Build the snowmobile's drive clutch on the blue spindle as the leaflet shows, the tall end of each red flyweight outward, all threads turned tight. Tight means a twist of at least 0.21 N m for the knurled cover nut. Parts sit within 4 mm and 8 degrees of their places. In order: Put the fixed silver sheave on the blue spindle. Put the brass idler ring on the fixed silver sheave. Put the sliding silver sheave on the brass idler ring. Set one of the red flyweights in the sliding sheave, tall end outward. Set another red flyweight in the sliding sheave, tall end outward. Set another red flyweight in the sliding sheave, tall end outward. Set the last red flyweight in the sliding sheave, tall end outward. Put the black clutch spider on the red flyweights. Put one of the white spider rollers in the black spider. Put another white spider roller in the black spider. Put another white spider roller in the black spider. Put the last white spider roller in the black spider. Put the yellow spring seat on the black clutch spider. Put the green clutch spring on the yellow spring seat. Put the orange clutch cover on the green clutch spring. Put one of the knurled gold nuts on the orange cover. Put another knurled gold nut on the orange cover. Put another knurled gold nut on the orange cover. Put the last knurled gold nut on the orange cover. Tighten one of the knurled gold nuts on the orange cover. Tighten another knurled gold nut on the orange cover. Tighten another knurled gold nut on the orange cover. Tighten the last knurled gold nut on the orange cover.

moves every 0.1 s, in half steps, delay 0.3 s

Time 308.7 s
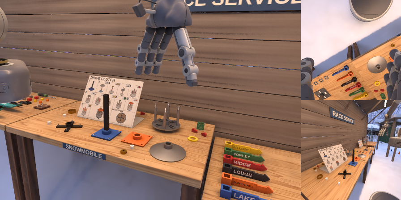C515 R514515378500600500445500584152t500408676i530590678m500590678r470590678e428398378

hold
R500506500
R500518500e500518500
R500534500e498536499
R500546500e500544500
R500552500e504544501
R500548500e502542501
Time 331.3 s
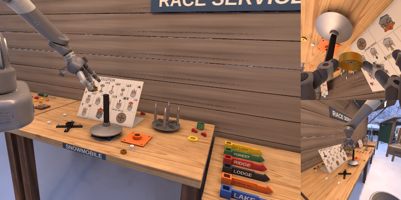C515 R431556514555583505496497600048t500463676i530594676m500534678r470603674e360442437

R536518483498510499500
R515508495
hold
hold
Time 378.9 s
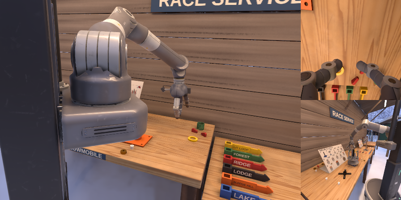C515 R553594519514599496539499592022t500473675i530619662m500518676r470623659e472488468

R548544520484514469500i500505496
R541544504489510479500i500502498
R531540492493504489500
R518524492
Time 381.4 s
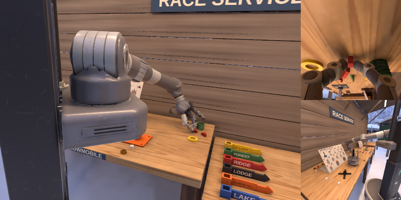C515 R574616524545585472556497583009t500482676i530625657m500514679r470625657e487525467

R477472515t500509496i500493506r500493506
R465456521t500509496i500492506m500486494r500492506
R455442524500504500500t500509497i500492506r500492506e472478507
R439422522501516498500i500492506r500492506
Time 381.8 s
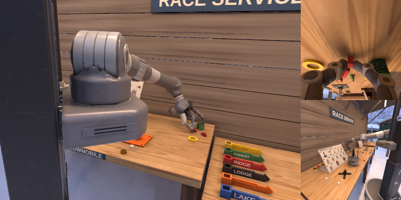C515 R571613526545585472556497583007t500482675i530619662m500513678r470619662e486524468

R426412516499526496500i500492505r500492505
R421406507499532496500i500492505r500492505
R420406496499536496500i500493504
R421408488499538496500i500493504r500494503
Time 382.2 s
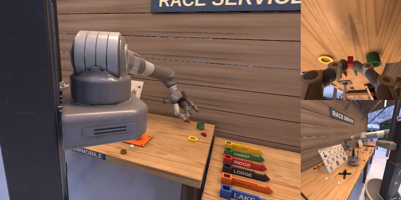C515 R558597530543584468564496576007t500483675i530609669m500513678r470609669e478517469

R418410485498538495500
R413412483498538495500i500495502r500495502
R411416480498538495500r500495502e467470497
R408420477498538495500i500497501r500495502
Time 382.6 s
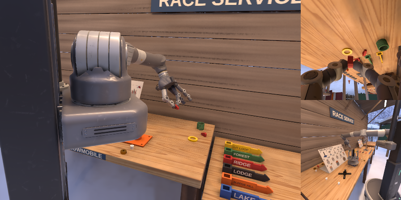C515 R540577529536583458582492556007t500483675i530601674m500513678r470601673e470507470

R406424478495540496500i500497501
R403428480495540496500
R403436480495540496500
R397444479495542496500e496446494
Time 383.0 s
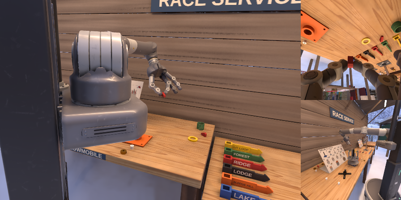C515 R519559524526582449594489531007t500483675i530596675m500513678r470596676e462499469

R398454482495542496500e507436492
R414468486494536498500e511454493
R431484490494532500500e519472494
R439494493494530500500e528470493
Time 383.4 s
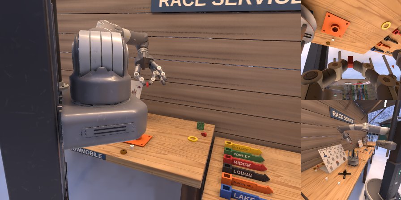C515 R497546520512580441599485501007t500483675i530595676m500513678r470595676e459488467

R432502494496530499500e525472496
R412514496496534499500e510488497
R402538500496532499500e495508502
R409568505498518499500e484528509
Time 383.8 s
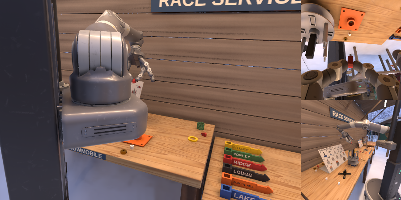C515 R481544519499578437596484479007t500483675i530595676m500513678r470595676e462481466

R427592507497508501500
R446608508
R465616509502500501500
R481612506
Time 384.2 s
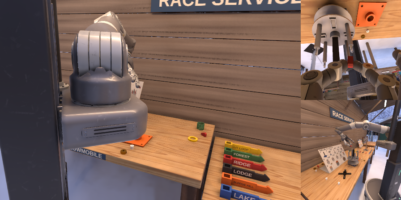C515 R461558519490576436592482465007t500483675i530595676m500513678r470595676e460488467

R492596504
R501574503
R504546501
R502518501
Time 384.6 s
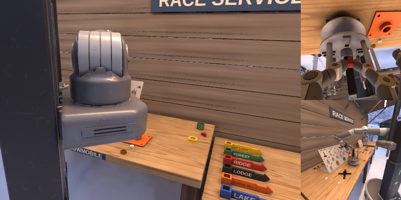C515 R455582520490576435592482465007t500483675i530595676m500513678r470595676e459506469

hold
hold
hold
R499500496500496500500
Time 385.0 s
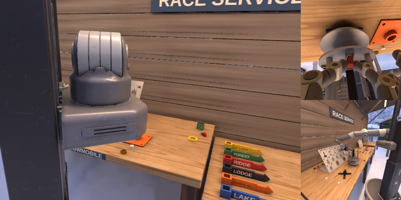C515 R456588521490576436592482465007t500483675i530595676m500513678r470595676e460510469

R499504496
R499506497
R500508500
R499506502
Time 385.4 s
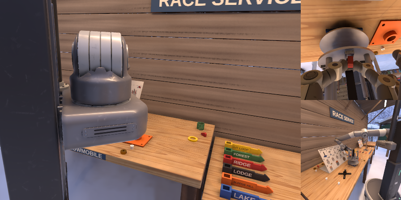C515 R455589520491577436592482466007t500483675i530595676m500513678r470595676e459509469

R500506500502500505500
R503504499503502510500
R506502500507502511500
R507502498510502512500
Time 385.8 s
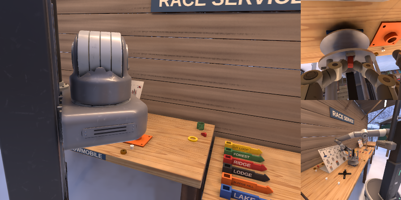C515 R455590521490577437593484466007t500483675i530595676m500513678r470595676e459509469

R503500497514502509500
R504502495516502504500
R502502494515500501500
R499500496513500498500
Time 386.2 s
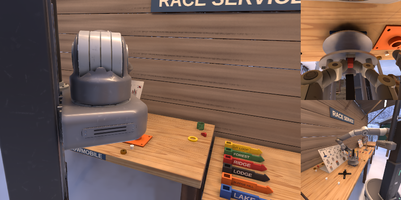C515 R456591520483580443593494464007t500483675i530595676m500513678r470595676e457499468

R499500497509500499500
hold
hold
hold
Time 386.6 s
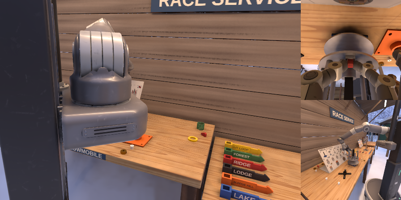C515 R456591519482585451593498463007t500483675i530595676m500513678r470595676e452489466

R500500500t500507497m500490496
R500502500t500502499m500497499
Rt500499500m500501500
R501500498t500498500m500502500
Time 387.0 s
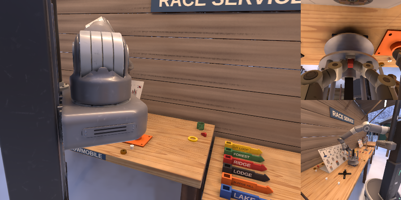C515 R456591520482585451593498463007t500483675i530595676m500513678r470595676e452489466

Rt500497500m500503500
R500500500t500496500m500504500
Rt500489500i500514493m500510500r500514493
R502496501t500491500i500517491m500509500r500520489
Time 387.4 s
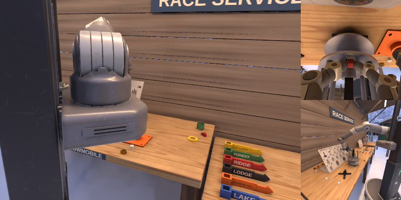C515 R456592519482585451593498463011t500480675i530595676m500515678r470595676e452489466

R505478508t500495500i500516490m500507500r500519488
R513460516503498499500i500516489r500514489
R538456512510492497500i500513490r500511492e498466493
R564462504517484495500i500509493r500508494
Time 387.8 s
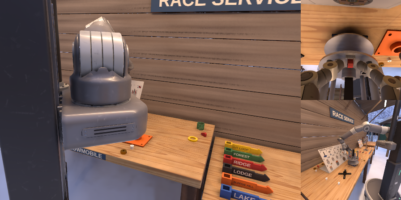C515 R457590520482585451593498463030t500472676i530610668m500525678r470613666e452489466

R591472495524478494500i500503497
R610480489529476491500i500505496
R621488484528476493500
R625494484525476494500i500502498
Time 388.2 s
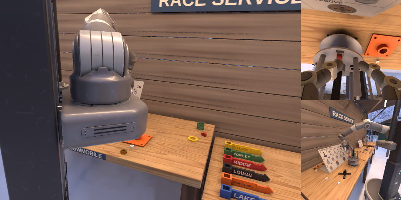C515 R470582522490591460596499473031t500471676i530622660m500526678r470625657e452478463

R630500483525478496500
R630504483525480496500e543458486
R630508482524482498500e553468489
R628514481524482498500
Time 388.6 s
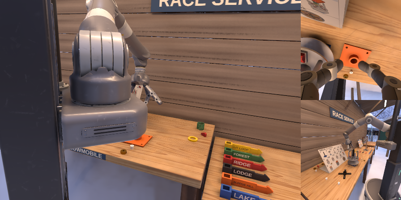C515 R502581519499598481600499493031t500471676i530624657m500526678r470624657e459464458

R630518482523482500500
R630520482523482502500
R628526481523482502500
R626528482525480503500
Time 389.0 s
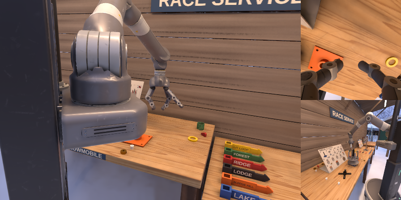C515 R527584516501600496600499505031t500471676i530624657m500526678r470624657e474458456

R624532481524480504500
R621534483524482504500e621524472
R615538482525480507500e618536469
R608542484526478510500e623548462
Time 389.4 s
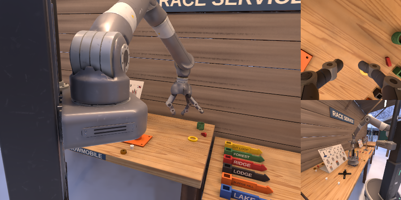C515 R555590512497599513598500520031t500471676i530624657m500526678r470624657e500458452

R604548485526478510500e629560451
R595556486528478510500e624576447
R565554490523484508500e592574459
R534550495513492505500
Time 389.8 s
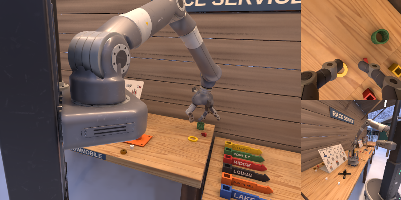C515 R579599509488595529593500537031t500471676i530624657m500526678r470624657e526469445

R510534502
R501514503502500501500
hold
hold
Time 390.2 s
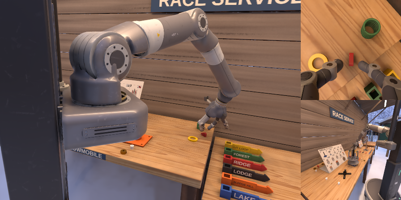C515 R589609507481591538590500544031t500471676i530624657m500526678r470624657e540482439

hold
Re514498486
Re528496470
R501500498e529498466
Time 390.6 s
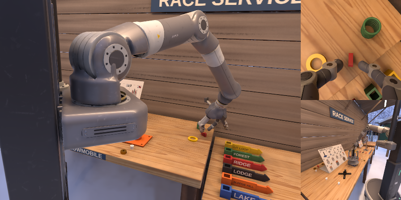C515 R589610508481591538590500544031t500471676i530624657m500526678r470624657e540482439

Re527500467
Re526502469
Re526504469
Re525504467
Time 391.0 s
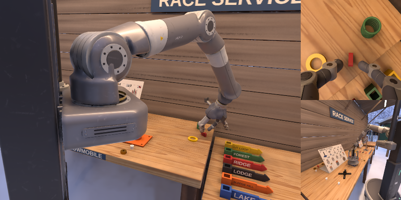C515 R589610507481591538590500544031t500471676i530624657m500526678r470624657e546482432

Re524508470
Re521508471
Re522510470
Re522512470
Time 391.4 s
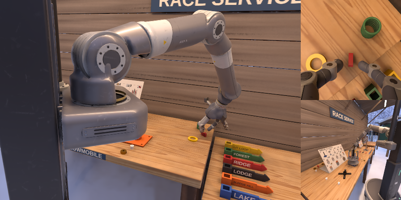C515 R589610507481591538590500544031t500471676i530624657m500526678r470624657e551483425

Re521514471
Re521516471
Re518516473
R500502500t500504500m500496500e518520475
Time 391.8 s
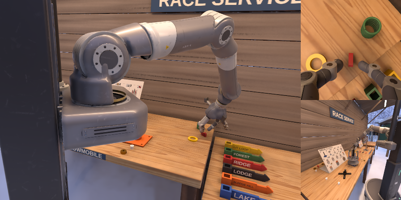C515 R589610507481591538590500544031t500471676i530624657m500526678r470624657e556485419

R499512502m500495500e512522485
R499520502500498500500t500504500m500495500
R501524503t500504500m500495500
R500524500t500504500m500495500
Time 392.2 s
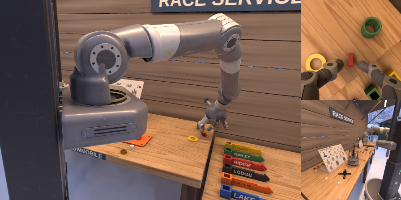C515 R589611508481591538590500544026t500474676i530624657m500523678r470624657e559490414

R500518500t500504500m500495500
R500510500t500504500m500495500
Rt500504500m500495500
Rt500504500m500495500
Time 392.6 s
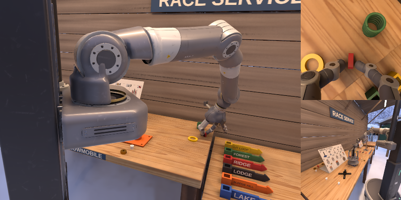C515 R589616508481591538589500545016t500478676i530624657m500517678r470624657e560494415

Rt500504500m500495500
Rt500502499i500499501m500495498
Rt500505497i500494505m500490495r500496503
R500496500t500509496i500493506m500485493r500492507
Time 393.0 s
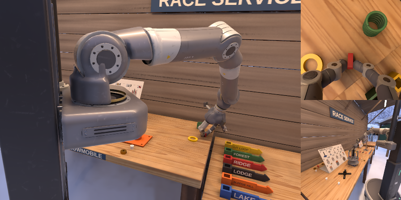C515 R589616508481591538589500545009t500481676i530624657m500514679r470624657e560494415

R500476500i500492506m500487494r500493506
R496448499t500509497i500492506m500487494r500492506
R484414496i500492506r500491506
R467392497i500492505m500486494r500493505
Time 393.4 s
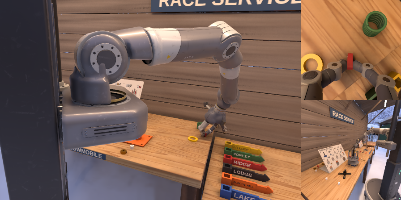C515 R589614508481591538589500545007t500482675i530618663m500512678r470618663e560492415

R447384493502506501500i500492505r500492505
R429388491503514499500i500492505r500492505
R419398488503522499500i500492505
R412408485505526498500i500493504r500495503
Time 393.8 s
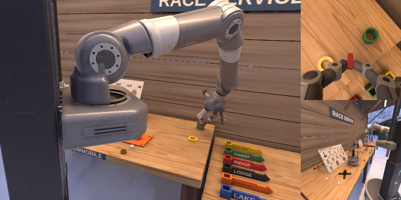C515 R582592507482590539590499543007t500482675i530607670m500512678r470609670e556472410

R406416483505528498500
R401422479505528498500
R398428477503528497500
R394434476503528497500i500498501r500499500e391414484
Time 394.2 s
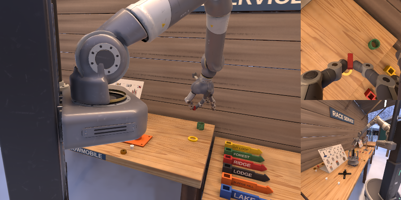C515 R563571504493589545597495524007t500482675i530599675m500512678r470601674e540444404

R402446477503524497500e400432483
R416460478503520497500e403448490
R421466482503520499500r500497501e403456492
R435474487501516498500e417468495
